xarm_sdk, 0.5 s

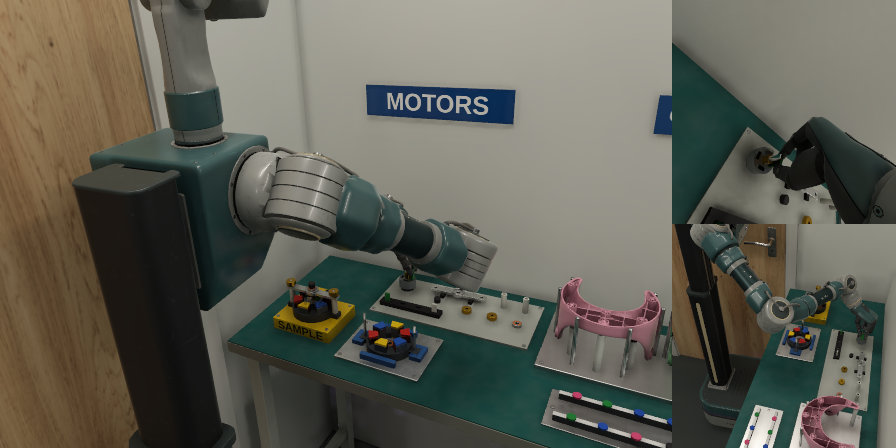R 615 -113 60, 0 -23 -97, 99 -11 3, 1, tips 15 35 124, 16 57 125, 7 45 63, -10 42 56, -22 42 51. Base. Camera -541 -541 737, 80 44 -41, 46 -89 -7
arm.set_servo_cartesian([615.1, -113.4, 60.2, 178.3, 13.1, 83.5])
arm.set_gripper_position(5)
arm.move_thumb(14.7, 35.2, 124.4)
arm.move_index(15.9, 56.8, 125.4)
arm.move_middle(6.8, 44.7, 63.3)
arm.move_ring(-9.9, 42.0, 56.2)
arm.move_little(-21.8, 41.7, 50.7)
base.move(0.0, 0.0, 0.0)

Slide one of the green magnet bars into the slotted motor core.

arm.set_servo_cartesian([614.6, -113.5, 52.4, 178.4, 13.1, 83.4])
arm.set_gripper_position(0)
arm.move_thumb(16.5, 48.0, 120.1)
arm.move_index(17.8, 44.4, 120.8)
arm.move_middle(6.8, 44.7, 63.1)
arm.move_ring(-10.5, 41.5, 56.9)
arm.move_little(-21.1, 40.9, 51.3)
